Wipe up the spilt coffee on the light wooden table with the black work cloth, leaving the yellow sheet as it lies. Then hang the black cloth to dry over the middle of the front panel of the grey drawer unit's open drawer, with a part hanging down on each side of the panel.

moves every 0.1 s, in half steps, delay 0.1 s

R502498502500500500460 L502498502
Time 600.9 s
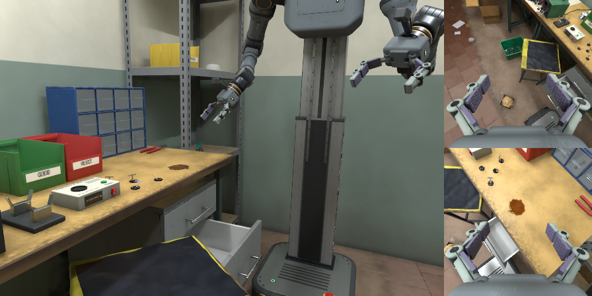C511 R488530548438573471453495588106e537450634 L585498418435564460441490580106e660477511

R501496492498504498460
R502494478498508494460
R499490456495516488500
R499486432494524479460
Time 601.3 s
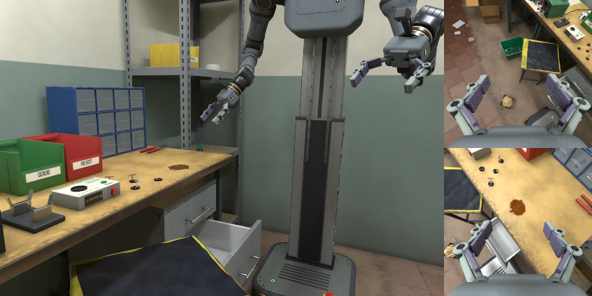C511 R488530546439574472455496589093e538451634 L585498418435565460441490580106e660477511

R501484414490532475460
R500480400490534471473
R502480396490536469500
R502478394488536469500
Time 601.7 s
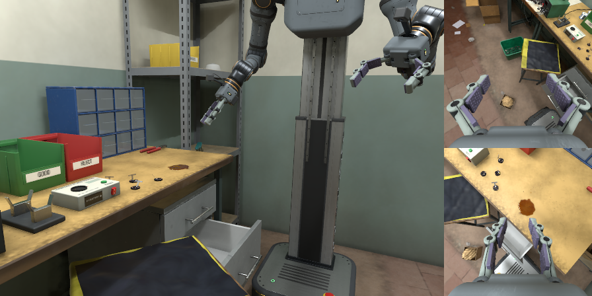C511 R488528533444580479471505595045e541462624 L585498418435565460441490580106e660477511

R502478394489538467500
R502478394488538469500
R502478392488538469500
R502478392488538469500
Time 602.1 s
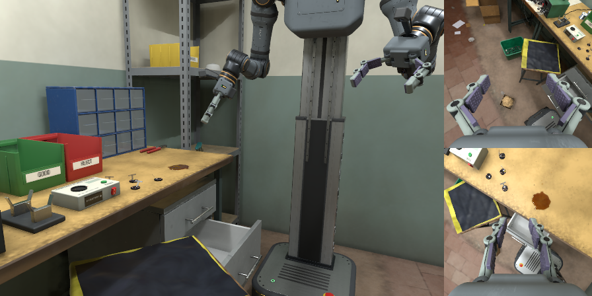C511 R488525516455588484492514599045e541475605 L585498418435565460441490580106e660477511

R502478392489536467500
R500476392489536467500
R500476394488536469500
R500476394488538469500
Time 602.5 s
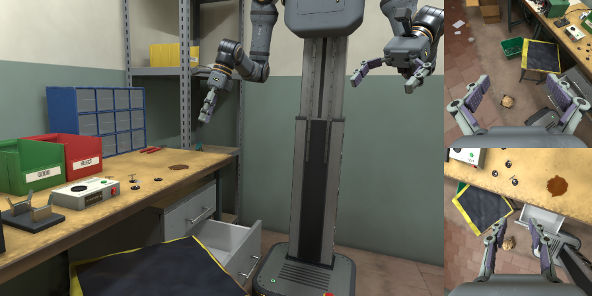C511 R488522499467594487515519597045e538481584 L585498418435565460441490580106e660477511

R502476394488538469500
R502476392488538469500
R502476392488538469500
R500476394488538469500
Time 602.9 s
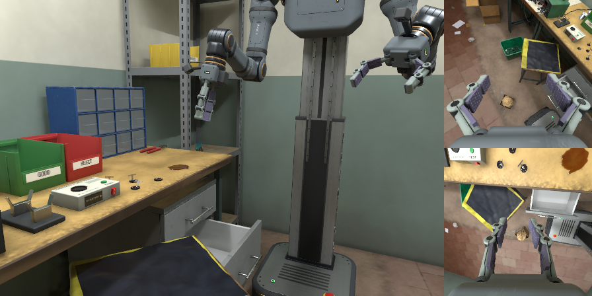C511 R488519482481597487538520590045e532480565 L585498418435565460441490580106e660477511

R500476394488538469500
R500476394488538469500
R500476394488538469500
R500476394488538469500
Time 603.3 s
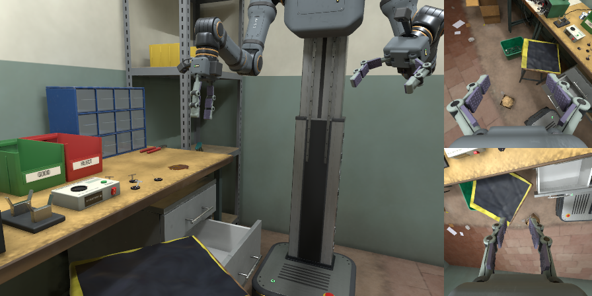C511 R488515463496599484561515577045e525474545 L585498418435565460441490580106e660477511

R500476394486538471500
R500476392486538471500
R500476394486538471500
R500476398488536471500
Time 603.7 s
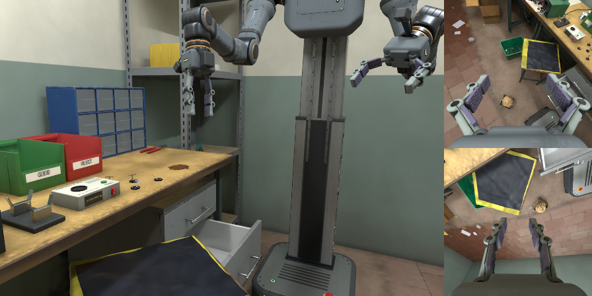C511 R488513448506597479576509564045e521467535 L585498418435565460441490580106e661477511

R501480412490532475500
R499482430492526479500
R499488456493518487500
R500492478
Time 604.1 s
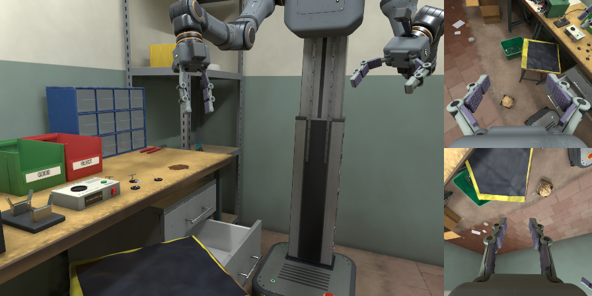C511 R488510434516595473586500550045e516456523 L585498418435565460441490580106e661477511

hold
hold
hold
hold
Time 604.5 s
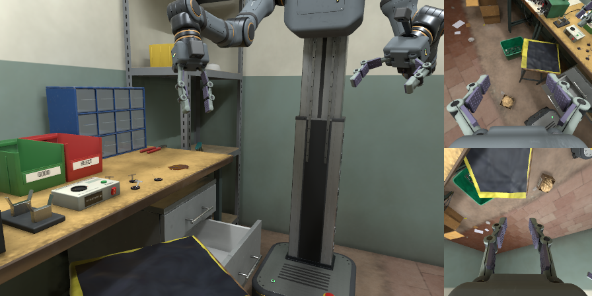C511 R488509432516594471588500548045e515453522 L585498418435564460441490580106e661477511

hold
hold
hold
R502496506
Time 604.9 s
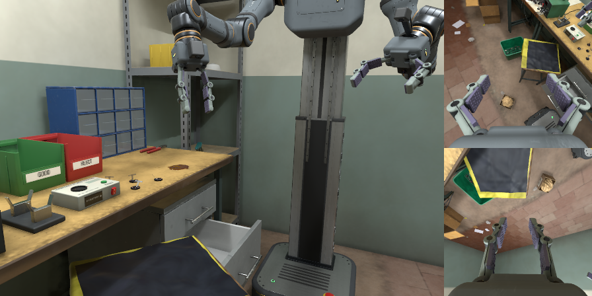C511 R488509432516594470588500548045e515453522 L585498418435565460441490580106e661477511

hold
hold
hold
hold
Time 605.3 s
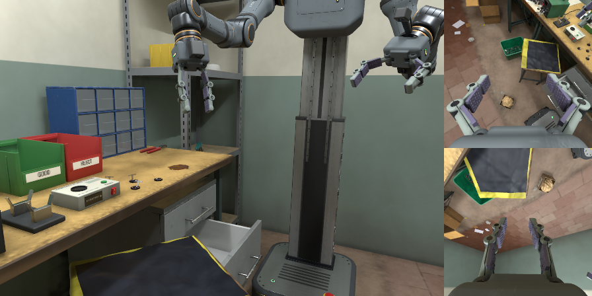C511 R488509432516594470588500548045e515454522 L585498418435565460441490580106e661477511

R500500502 L500500502
R500504502e498500496 L500504502e496508498
R500512502e498510496 L500512502e496516498
R502520504e498520498 L502522502e496526498
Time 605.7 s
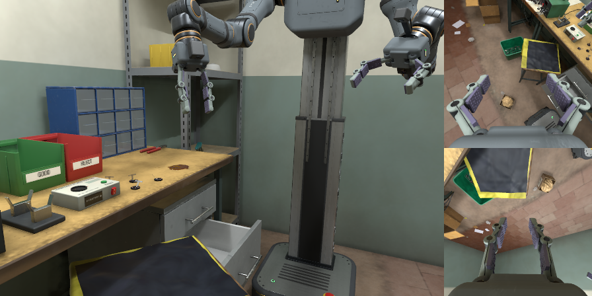C511 R488510432516594470588500548045e515454522 L585498418435564460441490580106e661477511

R502530504e498530498 L502530502e496534498
R502540504e498538498 L502540502e496542498
R500548502e498544496 L502548502e496550498
R500556502e498550496 L500558502e494556500
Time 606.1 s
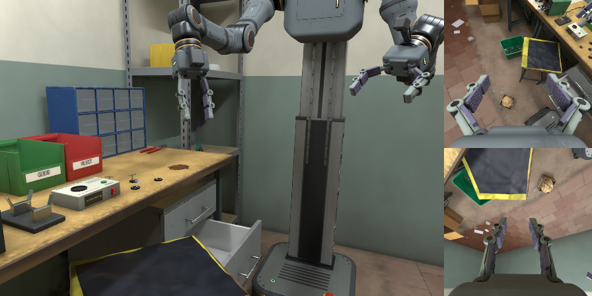C511 R488515432516594470588500548045e515458522 L585503418435565460441490580106e661482511

R500564502e498552496 L500564502e494560500
R502566504e498554496 L500568502e494560502
R502564504e498552496 L500564502e494560500
R502558504e498552496 L500558502e496558500
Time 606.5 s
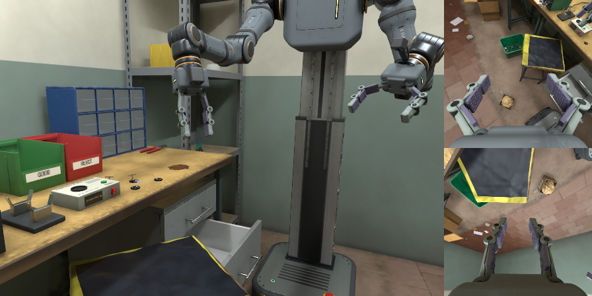C511 R488525432516594470588500548045e515467522 L585514418435565460441490580106e660491511

R502556502e498552496 L500554502e496558498
R500554502e498552496 L502554502e496558498
R500556502e498552496 L502556502e496558498
R500554502e498552498 L502554502e496558498
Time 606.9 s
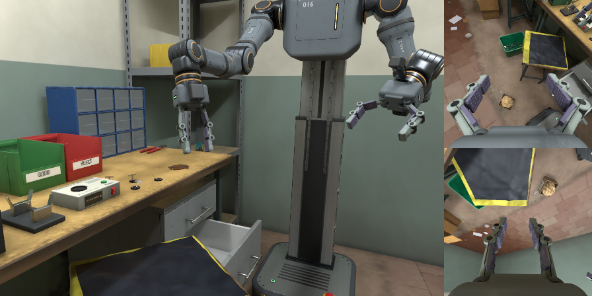C511 R488534432516594470588500548045e515476522 L585523418435564460441490580106e660500511

R500554502e498554498 L500556502e496558498
R502552504e498554498 L500554502e496560498
R502556504e498554498 L500556502e496560498
R502556504e498554498 L500554502e496558498
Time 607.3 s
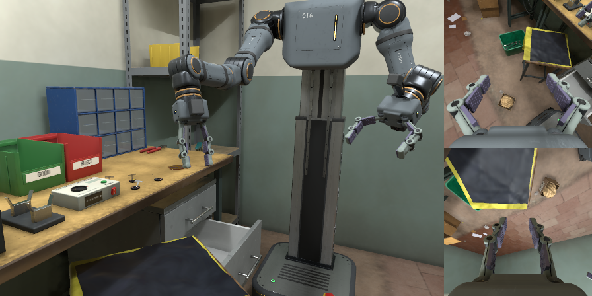C511 R488544432516594470588500548045e515487522 L585533418435564460441490580106e660511511

R502556502e498552496 L500554502e496558498
R500552502e498552496 L500554502e496558498
R500556502e498552496 L502556502e496558498
R500554502e498554498 L502556502e496558498
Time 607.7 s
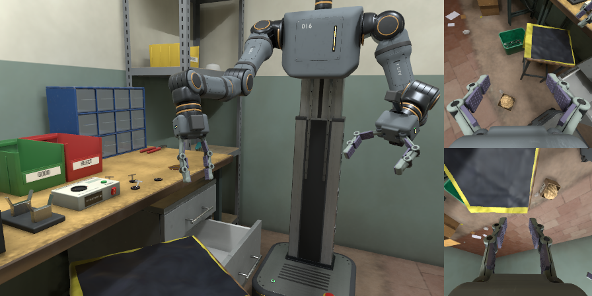C511 R488552432516594470588500548045e515494522 L585541418435564460441490580106e660518511

R502556502e498554498 L502556502e498558498
R502554502e498554498 L500554502e496558498
R502556504e498554498 L500556502e496558498
R500556504e498554498 L500556502e496558498
